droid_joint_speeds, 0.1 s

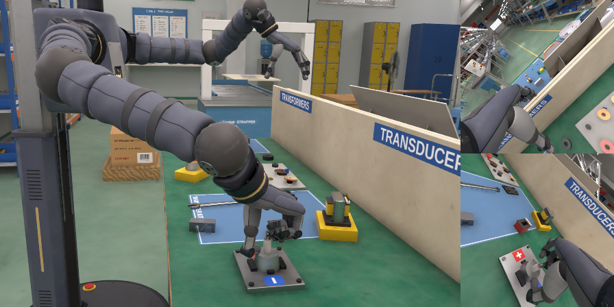R joints 66 71 -81 47 136 -63 -83, 525 -592 40, 5 3 -100, 75 66 6, 27, tips 16 18 107, 16 76 108, 7 44 72, -10 41 63, -22 39 57. L joints 86 25 -62 92 53 -97 55, 617 89 284, 0 0 -100, -100 0 0, 96, tips 15 12 123, 21 -106 124, 4 -106 125, -13 -107 122, -28 -104 102. Torso joints 659. Base. Camera 464 -1218 358, -1 97 -24, 100 2 2

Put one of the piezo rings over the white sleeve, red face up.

[0.01, -0.01, 0.00, -0.01, -0.01, -0.01, 0.00, 0.71, 0.000, 0.000, 0.000, 0.000, 0.000, 0.000, 0.000, 0.000, 0.000, 0.000, 0.000, 0.000, -0.005, 0.000, 0.012, 0.00, 0.00, 0.00, 0.00, 0.00, 0.00, 0.00, 0.00, 0.000, 0.000, 0.000, 0.000, 0.000, 0.000, 0.000, 0.000, 0.000, 0.000, 0.000, 0.000, 0.000, 0.000, 0.000, 0.000, 0.000, 0.000, 0.00]
